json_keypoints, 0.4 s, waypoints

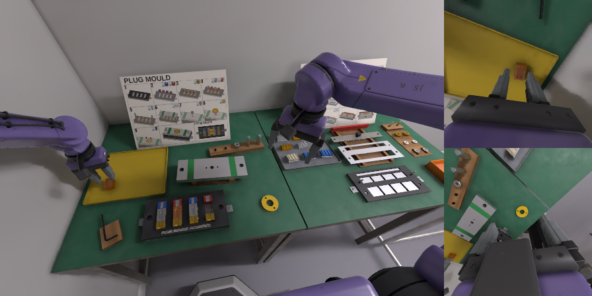R 420 -254 221, 0 0 -100, -65 -76 0, 94. L 528 332 68, 0 -1 -100, -15 99 -1, 36. Base. Camera 128 -12 597, 66 -11 -74, -17 -99 0
{"right": {"points": [419.5, -253.9, 340.6, 456.8, -210.5, 220.7, 383.2, -297.5, 220.4]}, "left": {"points": [528.5, 332.8, 188.2, 524.1, 359.6, 68.1, 532.6, 304.7, 68.4]}, "base": [0.0, 0.0, 0.000]}

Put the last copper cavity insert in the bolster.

{"right": {"points": [419.4, -254.6, 340.6, 456.7, -211.2, 220.8, 383.0, -298.2, 220.5]}, "left": {"points": [534.1, 339.3, 150.6, 530.6, 366.9, 30.6, 538.7, 311.9, 30.6]}, "base": [0.1, 0.0, 0.000]}
